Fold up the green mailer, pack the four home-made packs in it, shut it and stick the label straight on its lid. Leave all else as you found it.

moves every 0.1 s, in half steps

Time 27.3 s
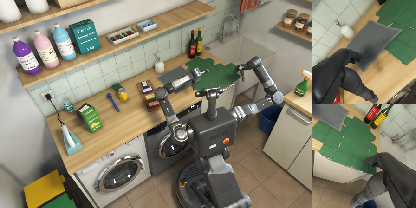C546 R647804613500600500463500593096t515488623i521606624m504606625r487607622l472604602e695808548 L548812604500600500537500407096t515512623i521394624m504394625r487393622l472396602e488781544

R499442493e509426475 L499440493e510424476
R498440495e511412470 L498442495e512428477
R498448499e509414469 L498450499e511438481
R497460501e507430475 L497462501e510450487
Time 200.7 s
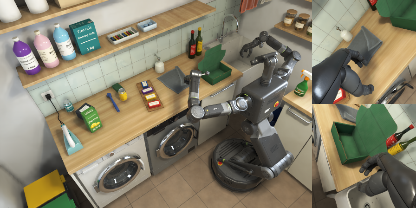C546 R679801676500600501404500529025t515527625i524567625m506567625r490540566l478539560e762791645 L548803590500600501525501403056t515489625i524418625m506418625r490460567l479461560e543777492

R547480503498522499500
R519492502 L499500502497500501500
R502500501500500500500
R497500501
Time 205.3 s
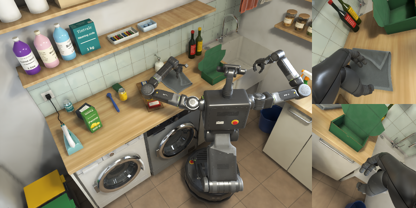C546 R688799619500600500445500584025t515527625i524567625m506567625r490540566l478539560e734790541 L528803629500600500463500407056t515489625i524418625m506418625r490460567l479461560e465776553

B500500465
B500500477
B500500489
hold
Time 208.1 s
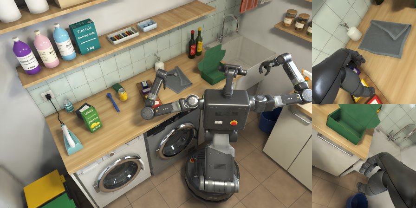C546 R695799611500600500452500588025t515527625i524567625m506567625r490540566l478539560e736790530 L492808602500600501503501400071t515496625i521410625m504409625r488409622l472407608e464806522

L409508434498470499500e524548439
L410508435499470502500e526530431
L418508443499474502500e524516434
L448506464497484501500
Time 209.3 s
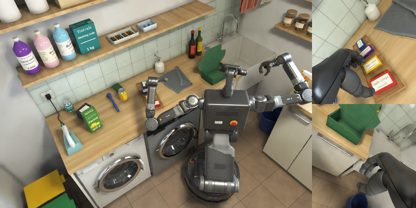C546 R695799611500600501452500588025t515527625i524567625m506567625r490540566l478539560e736790530 L472810587500600500525500403072t515497625i521410625m504409625r488409622l472407608e469813506

L500498504
hold
hold
L501504503
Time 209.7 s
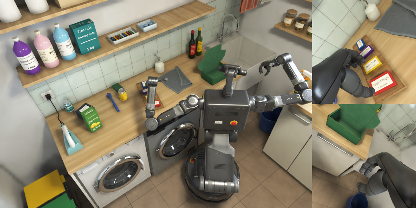C546 R695799611500600500452500588025t515527625i524567625m506567625r490540566l478539560e736790530 L472810587500600500525500403072t515497625i521410625m504409625r488409622l472407608e469813507

L500530500t500498500i500501500m500501500r500501500l500501500
L500560496t501493500i500504500m500502500
L499578493t500499500i500501500m500501500e533538453
L501574494l501501501e533536460
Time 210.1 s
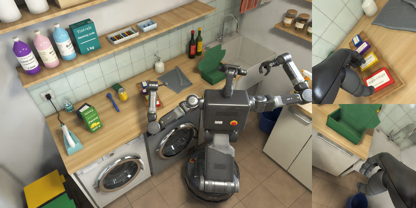C546 R695799611500600500452500588025t515527625i524567625m506567625r490540566l478539560e736790530 L472822586500600500525500403067t515493625i521412625m504411625r488410622l472409608e473817500

L501548498t500503500l501502501e522526475
Ll500501501
Ll500499500
L499498502
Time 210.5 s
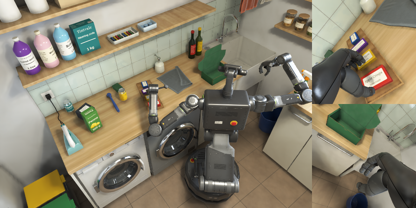C546 R695799611500600500452500588025t515527625i524567625m506567625r490540566l478539560e735790531 L472826586500600500525500403069t515495625i521411625m504411625r488410622l473409609e476820497

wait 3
L499500502
hold
hold
L499526502
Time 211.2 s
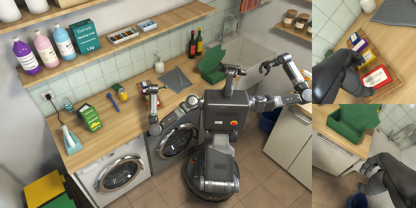C546 R695799611500600500452500588025t515527625i524567625m506567625r490540566l478539560e736790531 L471827586500600500525500403069t515495625i521411625m504411625r488410622l473408608e476820497

L500554500500498500500
L502566501e528528475
L502560501
L501552503
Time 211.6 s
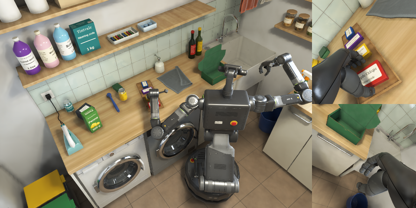C546 R695799611500600501452500588025t515527625i524567625m506567625r490540566l478539560e736790531 L472839585500600500526500404069t515495625i521411625m504411625r488410622l473408608e481824493

L499546502
L499528502
hold
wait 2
Lt500496500i500505500m500505500r500505500l500506501
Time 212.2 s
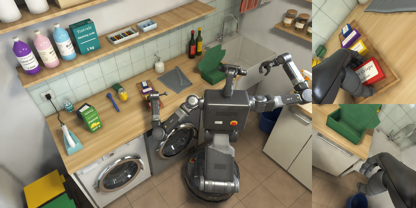C546 R695799611500600500452500588025t515527625i524567625m506567625r490540566l478539560e736790531 L471844585500600500526500403069t515495625i521411625m504411625r488410622l473408608e483826491

hold
L501500503i500505500m500505500r500505500l500506500
Lt500497500i500505500m500505500r500505500l500504500
Lt500497500i500505500m500505500r500505500l500504500
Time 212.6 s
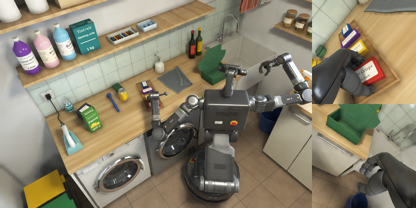C546 R695799611500600500452500588025t515527625i524567625m506567625r490540566l478539560e736790531 L472844585500600500526500404059t515491625i521417625m504417625r488416622l473417609e483826491

Lt500496500i500505500m500505500r500505500l500505500
Lt500501500i500501500m500505500r500505500
Lt500498500i500501500m499500500r500505500l500503500
Lt500491500i500503500m500500499
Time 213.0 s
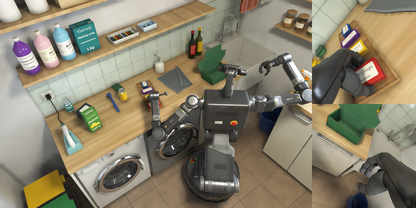C546 R695799611500600500452500588025t515527625i524567625m506567625r490540566l478539560e736790531 L472844585500600500526500403056t515492625i521420625m504421626r488422622l473422609e483826491

Lt500485498i500506499m500501499r500501500
Lt500485498i500507499m500503499r500503499
Lt500485498i500509499m500506499l500502500
Li500510499l500503500
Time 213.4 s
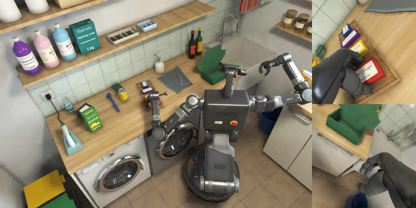C546 R695799611500600500452500588025t515527625i524567625m506567625r490540566l478539560e736790531 L472844585500600500526500403052t516488624i521421625m504421625r488422622l473422609e483826491

Lt499486499
Lm500504500l500501500
L501494503i500508499
L503468503e490498513
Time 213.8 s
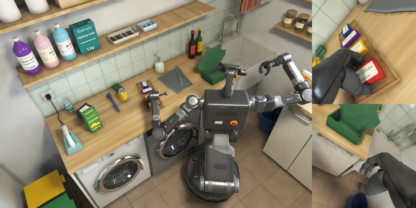C546 R695799611500600500452500588025t515527625i524567625m506567625r490540566l478539560e736790531 L472844585500600500526500404052t516489624i521422625m504422625r488423621l473424609e483826491

L505440504e479490524
L513418510
L523412517500502500500
L541416526500504500500e455464554
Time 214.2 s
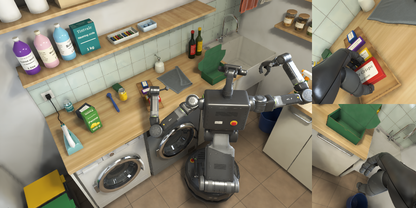C546 R695799611500600500452500588025t515527625i524567625m506567625r490540566l478539560e736790531 L474830587500600500526500403052t516489624i521422625m504422625r488423621l472424609e477821497

L556432533500508500500
L574456541500516500500
L587476546498520499500
L596488550500524500500e468460564
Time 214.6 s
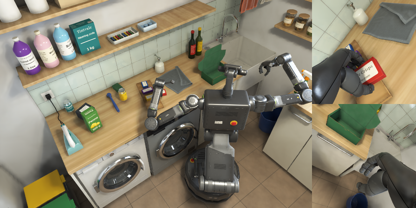C546 R695799611500600500452500588025t515527625i524567625m506567625r490540566l478539560e735790531 L488820594500600500517500401052t516489624i521422625m504422625r488423621l472424609e469813509

L600494550500524500500e470460570
L602496551500526500500e473450578
L600494550500524500500e476444586
L600494550501524498500t498485498
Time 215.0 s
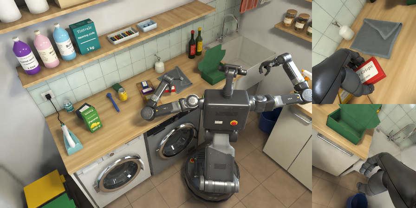C546 R695799611500600500452500588025t515527625i524567625m506567625r490540566l478539560e736790530 L508819604499600500499500400052t516489624i521422625m504422625r488423621l472424609e463803524

L600494550501524498500
L602494551501526498500
L600494550500526500500
L600494550500526500500
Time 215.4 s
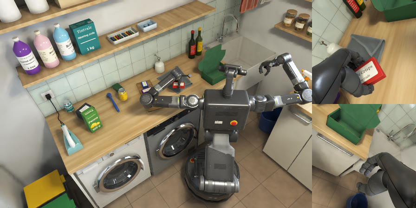C546 R695799611500600500452500588025t515527625i524567625m506567625r490540566l478539560e736790531 L528818614500600500482500402052t515489624i521422625m504422625r488423621l472423609e462789545

L600494550501524498500
L599494549501524498500
L600494550501524498500e545440598
L600494550501524498500e556444596
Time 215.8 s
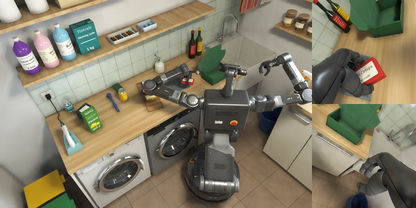C546 R695799611500600500452500588025t515527625i524567625m506567625r490540566l478539560e736790531 L549817624500600499465499406052t515489624i521422625m504422625r488423621l472423609e470777566

L599494549503524499500e561454590
L598496551502526501500e565466587
L594496556503526499500e566474579
L589498561501528498500e570482574
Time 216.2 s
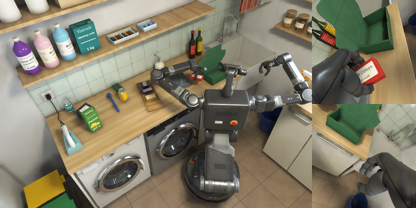C546 R695799612500600500452500588025t515527625i524567625m506567625r490540566l478539560e736790531 L569816634499600500449500414052t515489624i521422625m504422625r488423621l472423609e483768584

L587502566501528498500e573486569
L585502572501530498500
L584504573501530498500
L580504572503530499500
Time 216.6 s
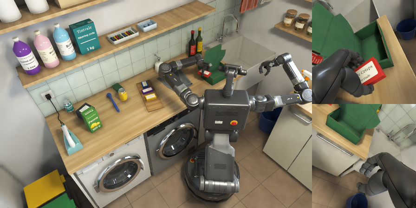C546 R695799612500600500452500588025t515527625i524567625m506567625r490540566l478539560e736790531 L587817648500600499433499426052t515489624i521422625m504422625r488423621l472423609e499767598

L580506572503530499500
L579504574503530499500
L575504569501528498500
L548502545501518498500
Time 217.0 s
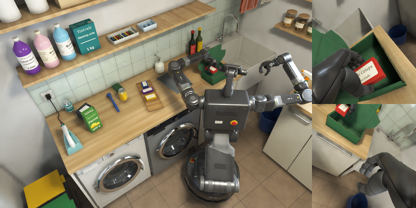C546 R695799612500600500452500588025t515527625i524567625m506567625r490540566l478539560e736790531 L604819662500600499419499442052t515489624i521422625m504422625r488423621l472423609e517772608

hold
hold
hold
hold
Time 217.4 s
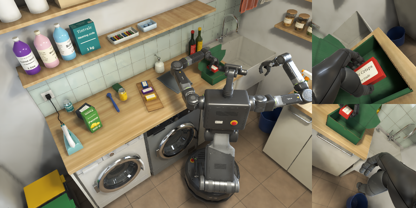C546 R695799612500600500452500588025t515527625i524567625m506567625r490540566l478539560e736790531 L606819664500600500417500444052t515489624i521422625m504422625r488423621l472423609e520773609

hold
hold
hold
L497496497t500485499m500504499r500502500l501501500
